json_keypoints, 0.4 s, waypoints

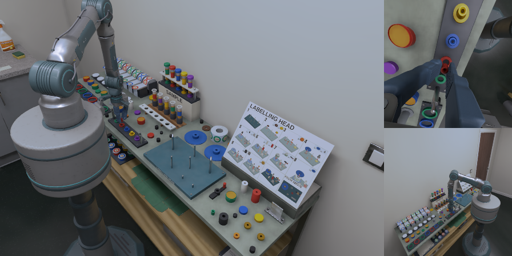R 397 233 919, 0 0 -100, -100 5 0, 15. Base. Camera -286 -1028 1902, 57 56 -60, 71 -70 2
{"arm": {"points": [396.8, 233.1, 1039.2, 414.1, 232.5, 919.2, 379.1, 234.3, 919.2]}, "base": [0.0, 0.0, 0.000]}

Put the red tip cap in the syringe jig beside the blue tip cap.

{"arm": {"points": [396.6, 232.8, 1018.5, 412.3, 231.8, 898.4, 379.8, 233.5, 898.5]}, "base": [0.0, -0.2, 0.000]}
